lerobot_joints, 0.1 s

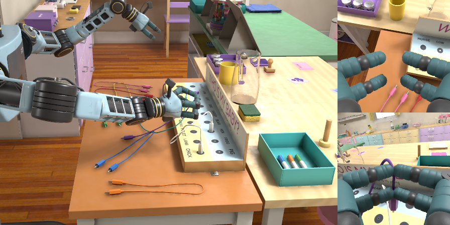R joints 101 41 -121 99 -28 -40 -131, 681 -106 187, 93 37 -1, 36 -92 -15, 0, tips 19 -7 108, 19 7 108, -19 6 108, -19 -7 108. L joints 39 62 -6 98 51 -80 110, 592 481 237, 75 15 -64, 20 -98 0, 18, tips 19 17 109, 19 -17 109, -19 -17 109, -19 17 109. Torso joints 561. Base. Camera 461 -1283 696, 9 90 -42, 100 -9 2
{"right_j1.pos": 100.7, "right_j2.pos": 41.1, "right_j3.pos": -121.1, "right_j4.pos": 99.2, "right_j5.pos": -27.6, "right_j6.pos": -40.3, "right_j7.pos": -131.3, "right_grip.pos": 0, "right_thumb_x.pos": 18.6, "right_thumb_y.pos": -6.8, "right_thumb_z.pos": 108.2, "right_index_x.pos": 18.6, "right_index_y.pos": 7.0, "right_index_z.pos": 108.0, "right_middle_x.pos": -18.6, "right_middle_y.pos": 6.5, "right_middle_z.pos": 107.7, "right_ring_x.pos": -18.6, "right_ring_y.pos": -7.2, "right_ring_z.pos": 107.7, "left_j1.pos": 39.3, "left_j2.pos": 62.2, "left_j3.pos": -6.5, "left_j4.pos": 98.5, "left_j5.pos": 50.8, "left_j6.pos": -79.9, "left_j7.pos": 109.9, "left_grip.pos": 16, "left_thumb_x.pos": 18.6, "left_thumb_y.pos": 17.4, "left_thumb_z.pos": 109.1, "left_index_x.pos": 18.6, "left_index_y.pos": -17.1, "left_index_z.pos": 109.1, "left_middle_x.pos": -18.6, "left_middle_y.pos": -17.1, "left_middle_z.pos": 109.1, "left_ring_x.pos": -18.6, "left_ring_y.pos": 17.1, "left_ring_z.pos": 109.1, "t1.pos": 561.4, "forward.pos": 0.0, "left.pos": 0.0, "turn_left.pos": 0.0}

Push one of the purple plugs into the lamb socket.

{"right_j1.pos": 99.1, "right_j2.pos": 29.5, "right_j3.pos": -122.9, "right_j4.pos": 96.5, "right_j5.pos": -10.8, "right_j6.pos": -63.4, "right_j7.pos": -145.4, "right_grip.pos": 0, "right_thumb_x.pos": 18.6, "right_thumb_y.pos": 1.9, "right_thumb_z.pos": 101.3, "right_index_x.pos": 18.6, "right_index_y.pos": -6.7, "right_index_z.pos": 97.1, "right_middle_x.pos": -18.6, "right_middle_y.pos": -5.4, "right_middle_z.pos": 97.6, "right_ring_x.pos": -18.6, "right_ring_y.pos": 4.6, "right_ring_z.pos": 97.2, "left_j1.pos": 39.3, "left_j2.pos": 62.2, "left_j3.pos": -6.4, "left_j4.pos": 98.4, "left_j5.pos": 50.9, "left_j6.pos": -79.9, "left_j7.pos": 109.8, "left_grip.pos": 16, "left_thumb_x.pos": 18.6, "left_thumb_y.pos": 17.2, "left_thumb_z.pos": 109.1, "left_index_x.pos": 18.6, "left_index_y.pos": -17.4, "left_index_z.pos": 109.2, "left_middle_x.pos": -18.6, "left_middle_y.pos": -17.4, "left_middle_z.pos": 109.2, "left_ring_x.pos": -18.6, "left_ring_y.pos": 17.4, "left_ring_z.pos": 109.2, "t1.pos": 561.4, "forward.pos": 0.0, "left.pos": 0.0, "turn_left.pos": 0.0}
